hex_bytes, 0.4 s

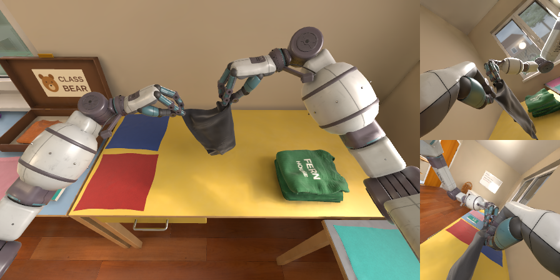R 54 333 475, -46 88 -4, -88 -47 -7, 0, tips 20 47 154, 30 62 155, 6 59 154. L -104 376 470, 81 57 16, -56 82 -11, 0, tips 18 -54 152, 31 -62 155, 5 -60 153. Base. Head 0 48. Camera 1423, 0 74 67, 100 0 0

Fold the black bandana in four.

8087D98477F37C9867FFF8008008008008008008008008007E87517238019648F5FFF800800800800800800800800800800800800800800
